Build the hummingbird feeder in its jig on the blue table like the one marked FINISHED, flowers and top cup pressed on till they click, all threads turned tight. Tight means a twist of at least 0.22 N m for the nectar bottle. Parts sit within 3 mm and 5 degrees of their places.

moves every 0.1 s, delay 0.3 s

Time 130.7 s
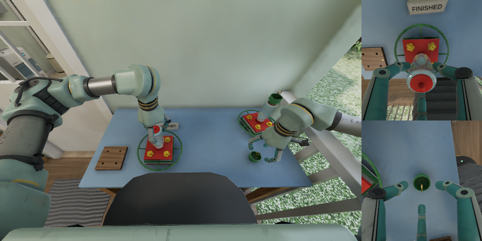C549 R592629317500600500423500437065t500460647i535520647m465520647e641556268 L476607326500600500587500549054t500533647i529483647m468481647e406557317

Lt500488496i484509494
hold
L499499499500512500500m516509495
L499499499500533500500e505517501
L499499499500553500500i485509494
L500499498500564500500i487512494m518506494
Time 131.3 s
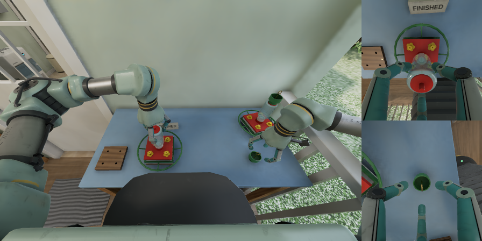C549 R592629317500600500423500437065t500460647i535520647m465520647e641556268 L476607326500600500587500549050t500532646i528484646m470483646e406558317

L499499498500557500500i490517494m520500494
L499498499500537500500i493523494m520496495
L499498500500518500500i494524494m521492496
Li495527494m518492497
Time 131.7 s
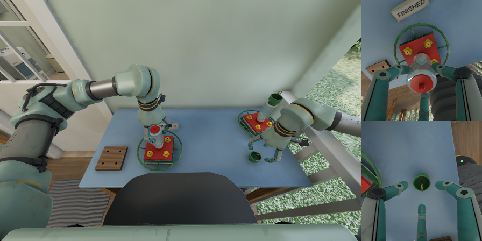C549 R592629317500600500423500437065t500460647i535520647m465520647e641556268 L476608326500600499600500496050t500532646i523476646m467491646e408565317

hold
hold
Lt500490497i494518496m510500498
L500499499501503500500t500497499i498505499m504499499
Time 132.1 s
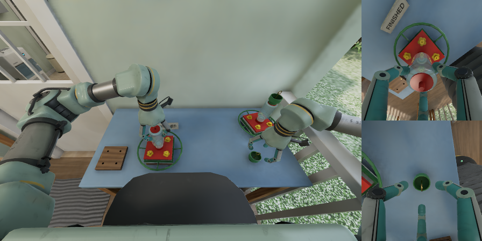C549 R592629317500600500423500437065t500460647i535520647m465520647e641556268 L476607326500600499597500475049t500533646i522476645m471487646e408566318

Lt500501500i501499500m499500500
L500499499501499500500t500502500i502499500m499499500
L500499499500482500500t500503500i504499500m498498500
L499499499500462500500t500504500i504499500m498498500
L499499499500447500500t500503500e496484500
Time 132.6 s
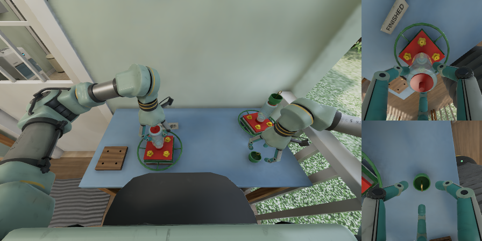C549 R592629317500600500423500437065t500460647i535520647m465520647e641556268 L476607326500600500596500473054t500535646i523474645m468487646e408566318

L499499499500441500500
L499499499500439499500
L499498499500439500500i504503501m500498500
L498498499501439500500i505505501m500497500
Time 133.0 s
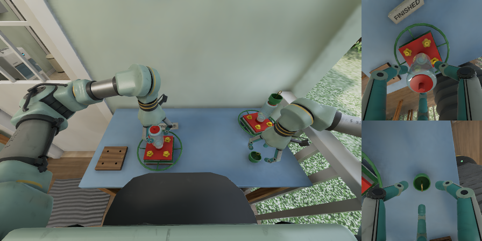C549 R592629317500600500423500437065t500460647i535520647m465520647e641556268 L476607326500600499598500522060t500538646i527473645m466485646e407561318

L499498499500439500500i505506501e498479499
L499499499501439500500i504504500m500498500
L499499499500439499500
L499499499500439500500i502501500
